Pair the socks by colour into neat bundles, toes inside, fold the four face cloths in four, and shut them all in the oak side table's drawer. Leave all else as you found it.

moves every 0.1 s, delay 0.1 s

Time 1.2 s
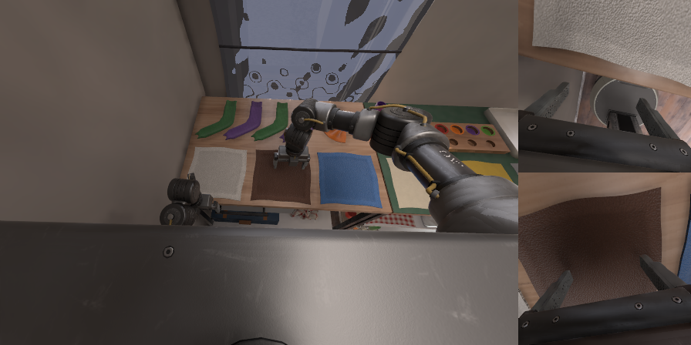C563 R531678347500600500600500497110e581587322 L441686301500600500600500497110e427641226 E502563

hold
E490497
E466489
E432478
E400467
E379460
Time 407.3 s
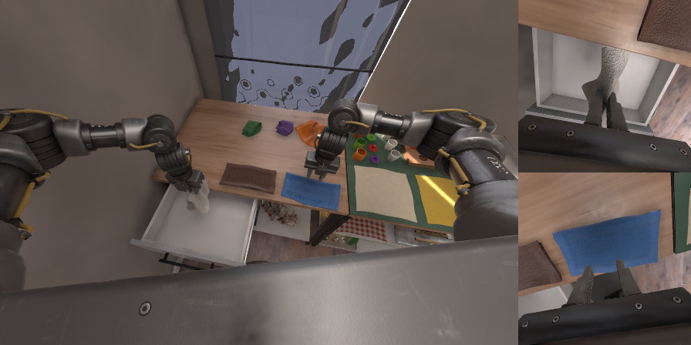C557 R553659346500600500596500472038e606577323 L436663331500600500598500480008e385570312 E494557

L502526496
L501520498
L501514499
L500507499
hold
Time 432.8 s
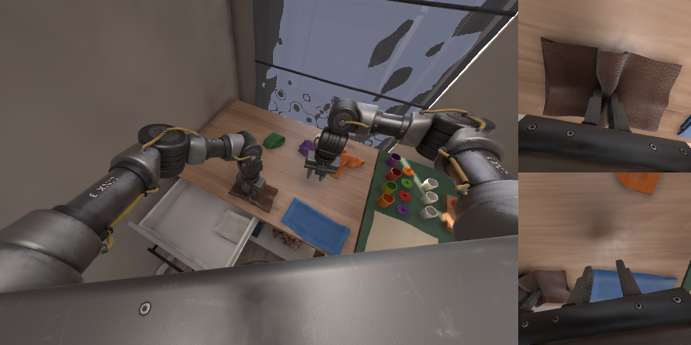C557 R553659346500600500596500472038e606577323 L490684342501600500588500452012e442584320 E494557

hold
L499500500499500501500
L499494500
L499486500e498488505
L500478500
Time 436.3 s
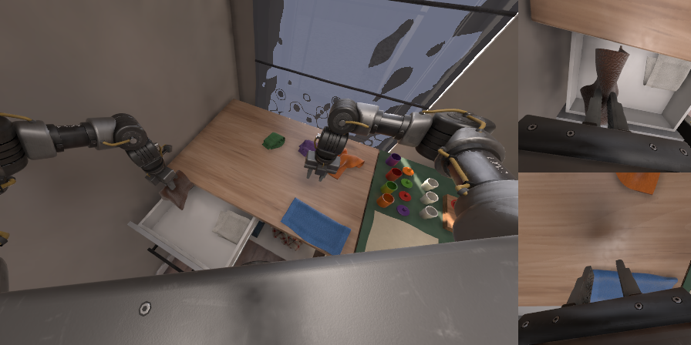C557 R553659346500600500596500472038e606577323 L407666340499600499588500452011e372563304 E494557

L481523505
L483527505
L487528504
L490525504
L493519502
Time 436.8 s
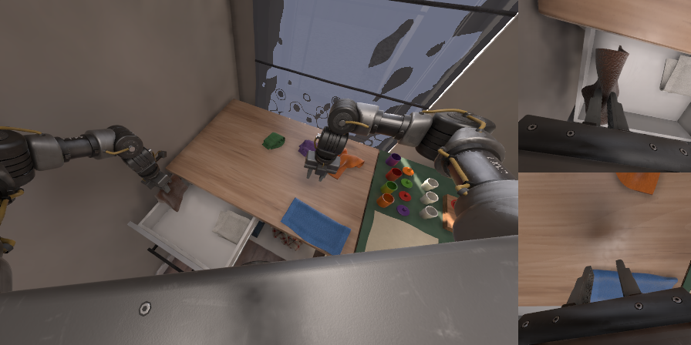C557 R553659345500600500596500472038e606577323 L398679342499600499588500452011e373571303 E494557

L496513502
L498507501
hold
hold
hold
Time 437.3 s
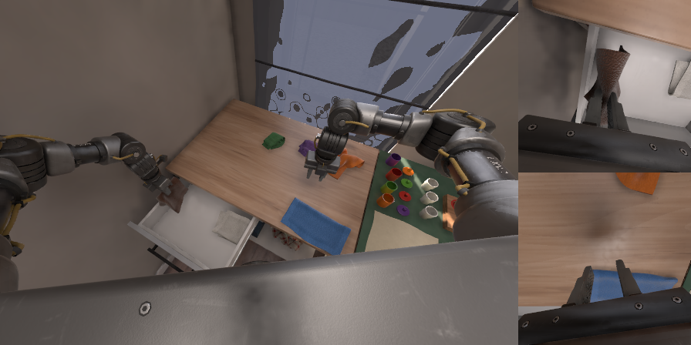C557 R553659346500600500596500472038e606577323 L397684343499600500588501452011e374574303 E494557

hold
hold
hold
L500501500501500502500
L500504499502500504500
L502508499504500506500
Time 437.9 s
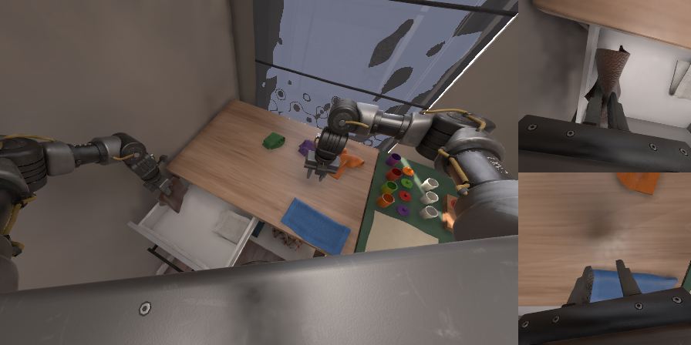C557 R553659346500600500596500472038e606577323 L397684343497600501588503452011e375574303 E494557

L503511499505500509500
L504515498507500512500
L505518497508500514500
L508521496508500514500e523518509
L511522496507500513500
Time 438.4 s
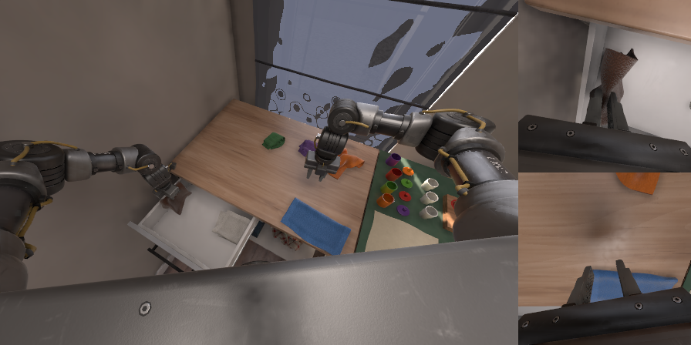C557 R553659346500600500596500472038e606577323 L399693342477596513585526453010e382581306 E494557

L514521495506500512500
L517519494506500511500
L519516493505500508500
L521514492504500506500
L521510493502500504500
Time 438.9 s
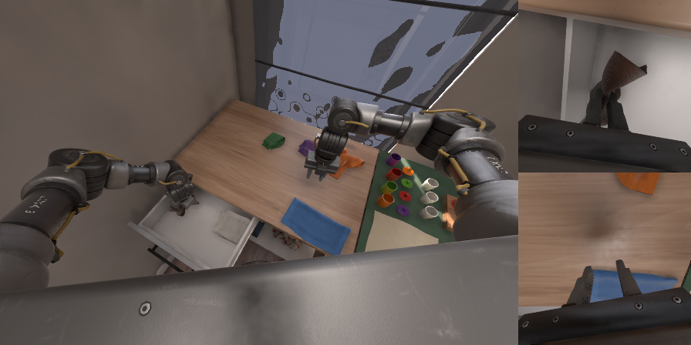C557 R553659346500600500596500472038e606577323 L408702339462590521579544457010e396592308 E494557

L520507494502500504500
L515504495
L511502497501500502500
hold
L502500499
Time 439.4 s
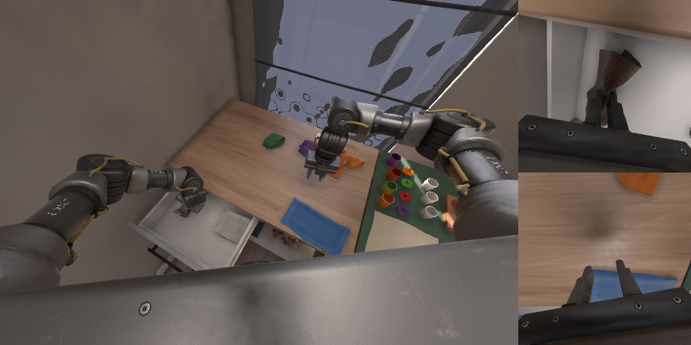C557 R553659346500600500596500472038e606577323 L415704337458588523577548458010e403597309 E494557

Le502498502
hold
hold
hold
L503501500
L506503500501500501500
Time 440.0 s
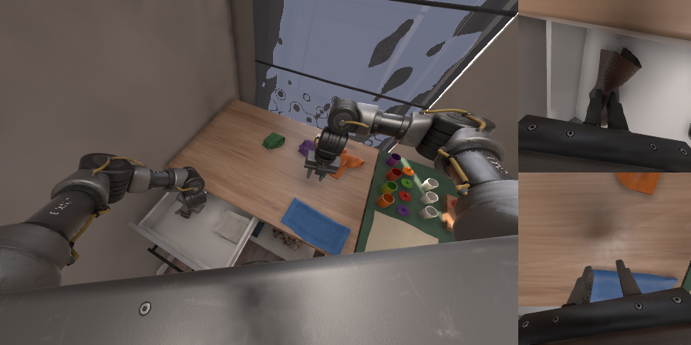C557 R553659346500600500596500472038e606577323 L415704337458588523577548458010e404597309 E494557

L512506500501500502500
L516508500501500502500
L519510500502500503500
L520512498502500503500
L521513497
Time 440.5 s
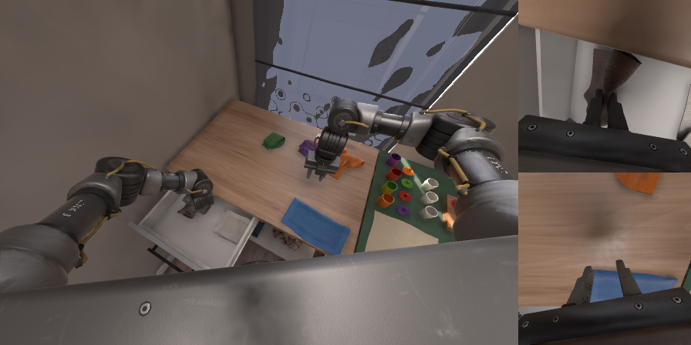C557 R553659345500600500596500472038e606577323 L422708337455586525575551459010e414602308 E494557

L520513497501500502500
L518512497
L516512496501500502500
L512509497
L508507497
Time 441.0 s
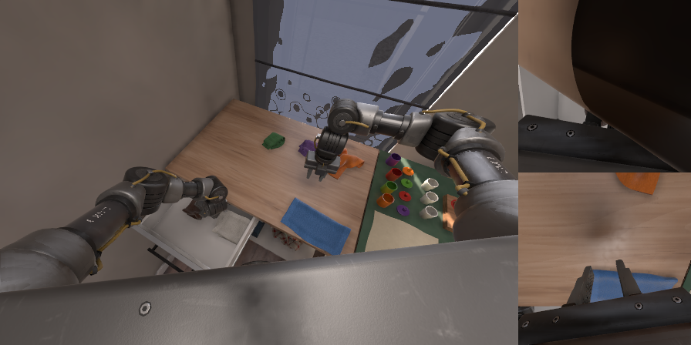C557 R553659346500600500596500472038e606577323 L431715335452584526574554459010e426609305 E494557

hold
hold
L500500500
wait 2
L500499500500500500510
L500499500500500500517
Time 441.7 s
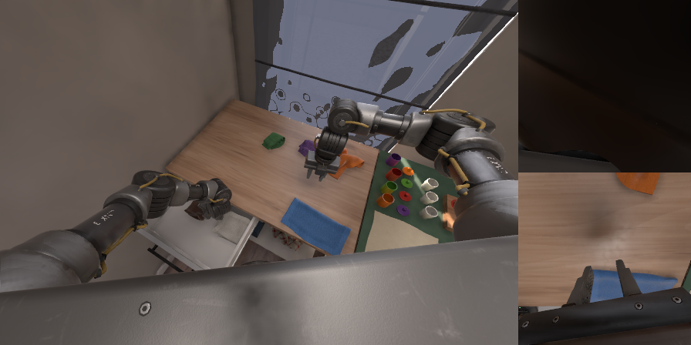C557 R553659346500600500596500472038e606577323 L433716334452584526573554459010e427609305 E494557

hold
L500499500
hold
hold
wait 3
L503497498500500499500e501496503
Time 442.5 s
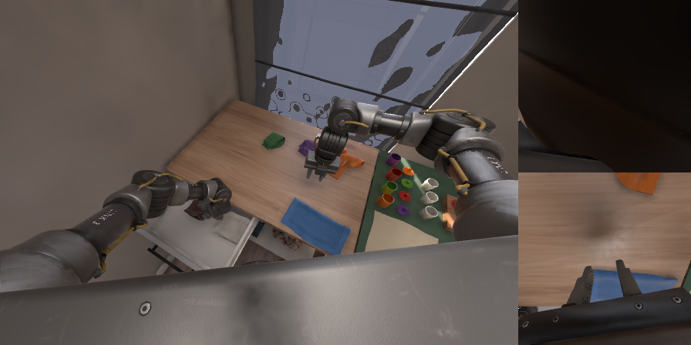C557 R553659346500600500596500472038e606577323 L433715335452584526573554459027e427609305 E494557

L506494496499500498503
L510489495499500497500
L511486494498499496500
L509482493495500492500
L506480494493500488500
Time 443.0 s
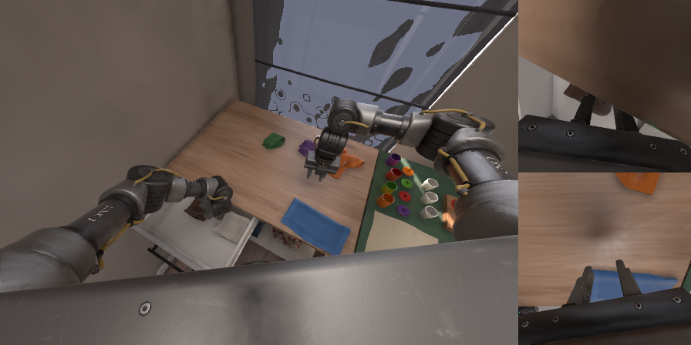C557 R553659346500600500596500472038e606577323 L437710332458588523577548458030e422605308 E494557

L502477494492500486500
L502476493492500485500
L500474493492500486500
L499474494493500487500e462477501
L496472494493500487500
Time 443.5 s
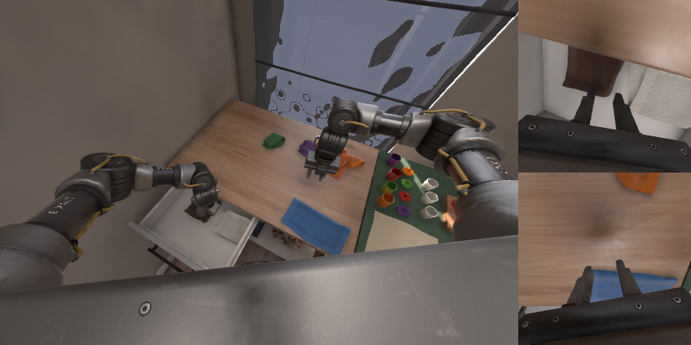C557 R553659346500600500596500472038e606577323 L438697329481598511586522453030e402594310 E494557

L494472493493500488500
L492474493494500489500
L492479494495500491500
L493484496496500493500
L496489497497500496500
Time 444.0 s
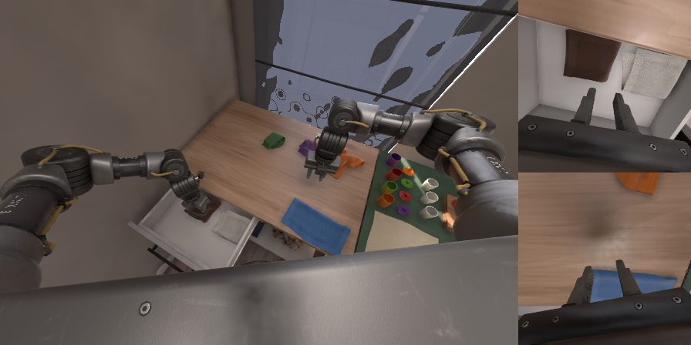C557 R553659346500600500596500472038e606577323 L435685326498600501588502452030e386585307 E494557

L498494498
hold
hold
L500498500500502500500
L501495500500504500505
L503491499500508500500
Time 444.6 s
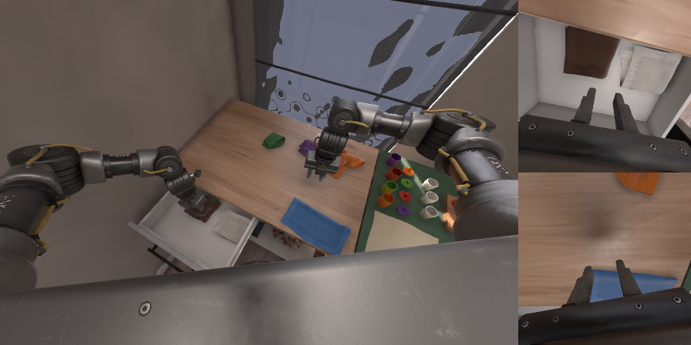C557 R553659346500600500596500472038e606577323 L434683325500600500587500450030e385583306 E494557

L505488499500511500510
L506486499500514500500
L507484498500516500506e502486507
L507484499500517500500
L508485499500517500506
